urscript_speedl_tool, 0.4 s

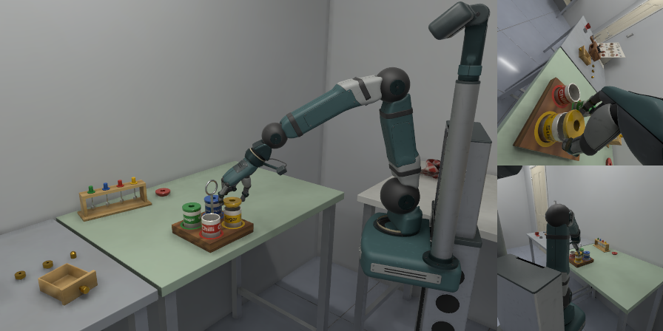R -51 503 1194, -14 94 30, -90 0 -44, 35, tips 15 13 125, 15 81 125, 7 45 63. Base. Camera 614, 0 31 95, 100 0 0

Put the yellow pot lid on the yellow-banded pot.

speedl(in_tool([0.011, 0.000, 0.027, 0.02, 0.02, -0.01]), a=5)
rq_move(203)
set_thumb([0.000, 0.000, 0.000])
set_index([0.000, 0.000, 0.000])
set_middle([0.000, 0.000, 0.000])
set_base([0.000, 0.000, 0.000])
